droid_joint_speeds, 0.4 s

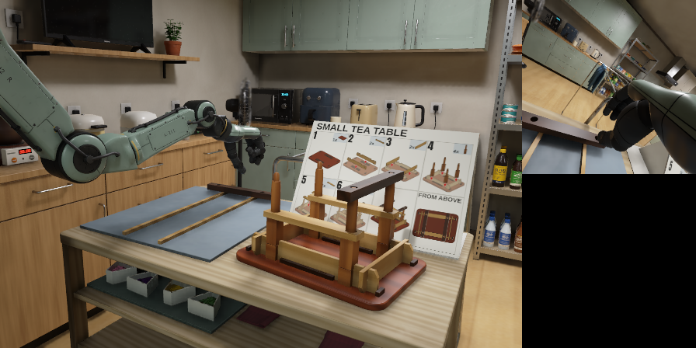R joints 16 31 76 -4 -47 7, 836 -214 127, 39 -12 -91, 85 -34 41, 34, tips 20 30 149, 31 83 150, 9 83 150, -13 48 80. Torso joints 655. Base. Camera -320 -729 381, 90 37 -22, 38 -92 2

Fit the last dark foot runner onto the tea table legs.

[-0.05, 0.40, -0.74, 0.39, -0.12, -0.59, 0.70, 0.000, 0.000, 0.000, 0.000, 0.000, 0.000, 0.000, 0.000, 0.000, 0.000, 0.000, 0.000, 0.000, 0.000, 0.000, 0.000]
